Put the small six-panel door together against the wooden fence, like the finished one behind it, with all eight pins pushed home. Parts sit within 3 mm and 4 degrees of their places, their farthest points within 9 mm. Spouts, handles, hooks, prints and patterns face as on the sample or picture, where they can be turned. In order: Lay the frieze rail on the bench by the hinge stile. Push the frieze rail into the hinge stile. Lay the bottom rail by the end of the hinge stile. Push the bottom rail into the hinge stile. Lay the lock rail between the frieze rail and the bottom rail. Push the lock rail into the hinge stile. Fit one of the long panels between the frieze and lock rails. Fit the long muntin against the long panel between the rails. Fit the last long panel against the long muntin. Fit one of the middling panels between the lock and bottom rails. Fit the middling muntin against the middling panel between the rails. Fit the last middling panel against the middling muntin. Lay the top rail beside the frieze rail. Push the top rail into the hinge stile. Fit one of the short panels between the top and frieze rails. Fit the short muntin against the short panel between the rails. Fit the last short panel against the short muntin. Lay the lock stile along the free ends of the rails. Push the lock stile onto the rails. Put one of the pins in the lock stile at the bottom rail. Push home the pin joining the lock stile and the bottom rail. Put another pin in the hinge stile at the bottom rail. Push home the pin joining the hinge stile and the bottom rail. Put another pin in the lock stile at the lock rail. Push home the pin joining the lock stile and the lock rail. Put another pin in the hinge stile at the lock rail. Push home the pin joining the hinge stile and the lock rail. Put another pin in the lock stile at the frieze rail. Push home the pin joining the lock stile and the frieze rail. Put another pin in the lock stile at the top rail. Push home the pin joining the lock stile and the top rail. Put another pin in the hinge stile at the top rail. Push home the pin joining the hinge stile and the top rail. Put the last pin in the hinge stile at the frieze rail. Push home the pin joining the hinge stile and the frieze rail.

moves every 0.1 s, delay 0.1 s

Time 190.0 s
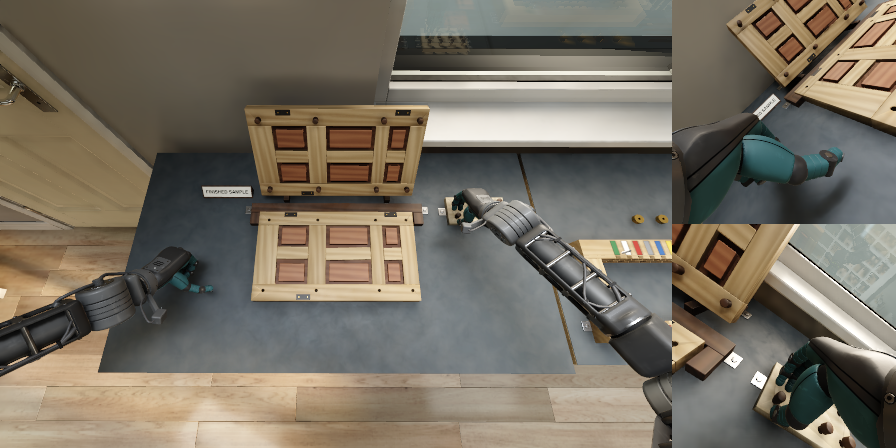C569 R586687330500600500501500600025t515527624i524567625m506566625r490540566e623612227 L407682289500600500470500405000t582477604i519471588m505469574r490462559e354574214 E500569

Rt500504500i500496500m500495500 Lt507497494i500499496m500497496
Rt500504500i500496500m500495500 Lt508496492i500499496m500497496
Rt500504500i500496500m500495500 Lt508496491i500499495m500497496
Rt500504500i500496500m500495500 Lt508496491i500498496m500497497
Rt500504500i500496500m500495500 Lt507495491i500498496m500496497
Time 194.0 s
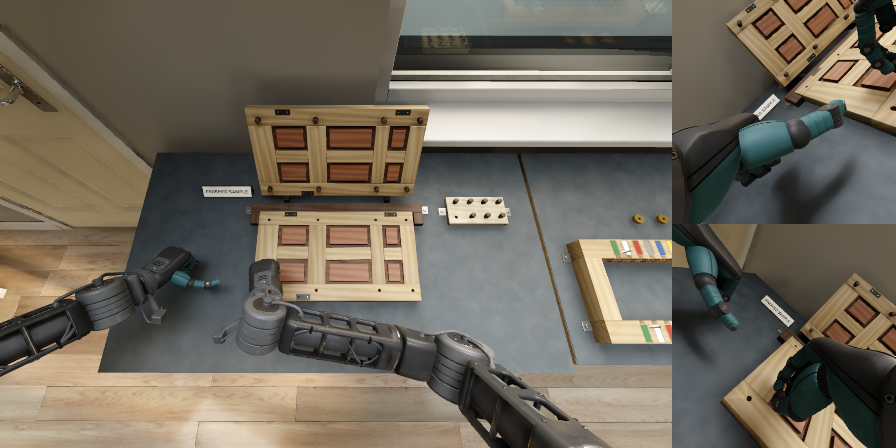C569 R456676280500600500477500597005t515536624i524558625m506555625r490543556e550641238 L407681289500600500470500405000t609459566i520458564m505460564r490462559e354574214 E500569

R495508498t500510497i498493498m500496499e499496509
Rm500496498
R500501500500500500500
R500500500
R500500500
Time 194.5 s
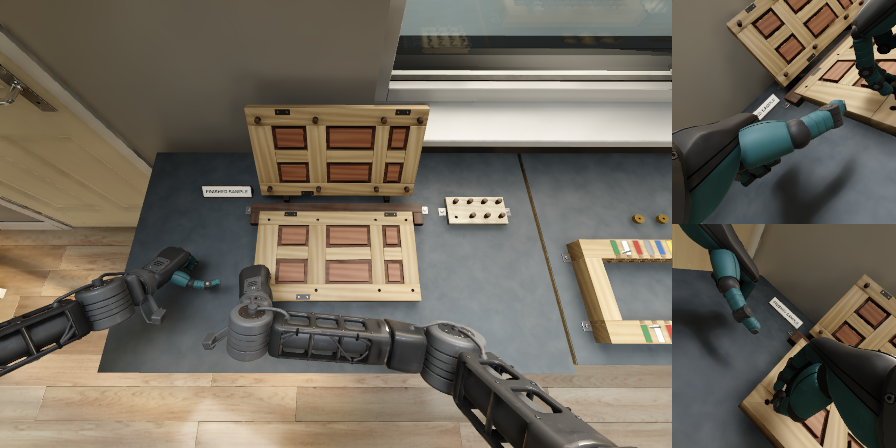C569 R451679278500600500476500597005t514536624i524558625m506555625r490543556e548639242 L407681289500600500470500405000t609459566i520458564m505460564r490462559e354574214 E500569

R500502501
R499505501e500496506
R498505502e500494510
R498505503e500495510
R499506501e500496508
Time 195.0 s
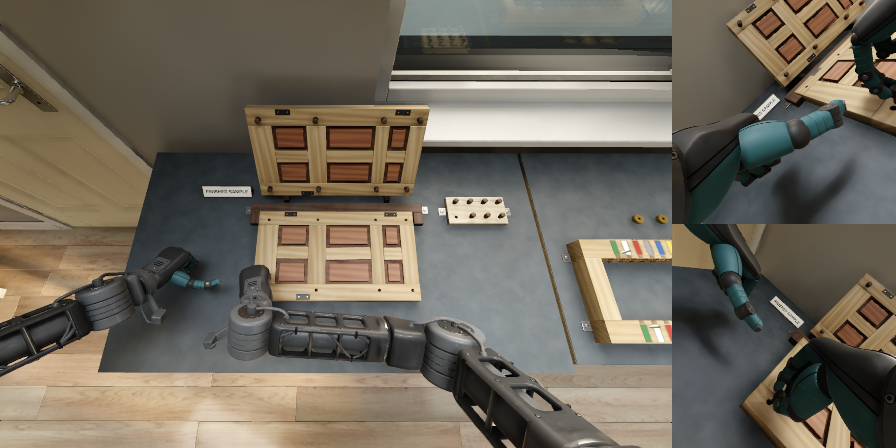C569 R451680278500600500476500597005t514536624i524558625m506555625r490543556e548638244 L407682289500600500470500404000t609459566i520458564m505460564r490462559e354574214 E500569

R500506500e501496507
R500505500e501496507
R501505500e501497507
R501504500t501511497
hold
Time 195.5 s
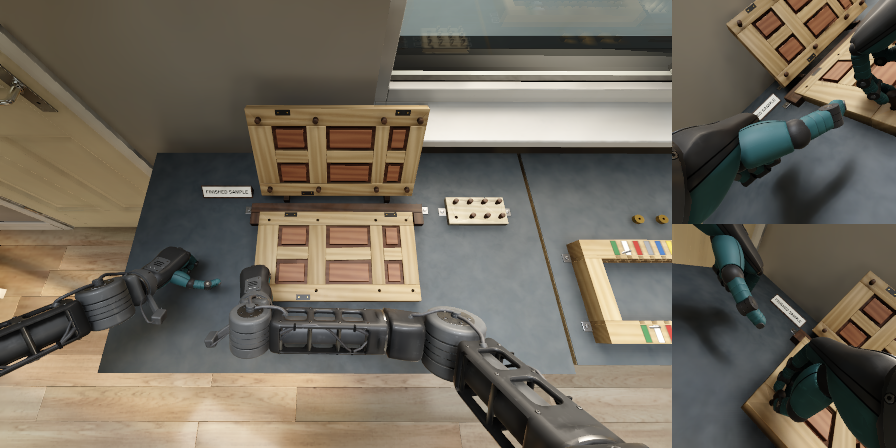C569 R450683279500600500476500597005t514536624i524558625m506554625r490543556e548636248 L407681289500600500470500405000t609459566i520458564m505460564r490462559e354574214 E500569

R500502499m500497499
hold
Rt502508497i499495498m500498499
R500501500t501503499i500498499m500499499
R500500500t500499500i500501500m500501500
Rt500497500i500503500m500503500
Rt500495500i500505500m500505500
